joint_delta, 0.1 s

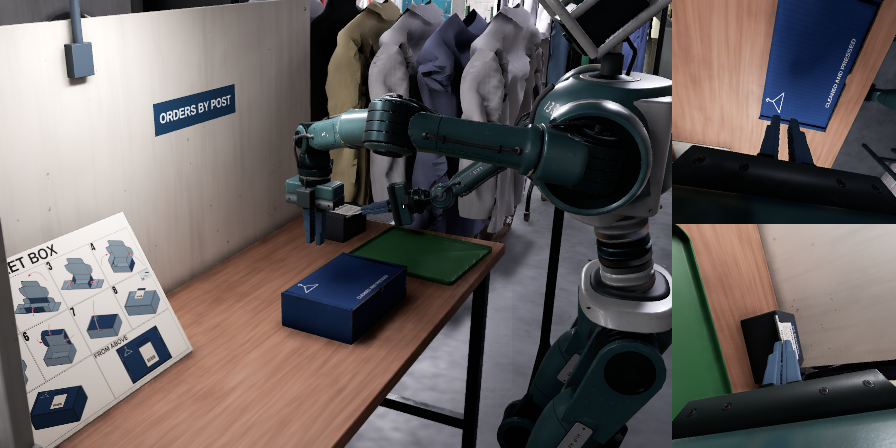R joints 45 63 -83 77 -75 -25 72, 592 -425 86, 96 9 -25, 26 -7 96, 0. L joints 99 13 -115 66 108 -73 -53, 558 75 189, 0 -1 -100, -98 20 0, 12. Torso joints 440. Base. Camera 69 1440 738, 29 -90 -34, -95 -31 1

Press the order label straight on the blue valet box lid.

R499533503556553498446499 L502502500505499501502500 B500500500
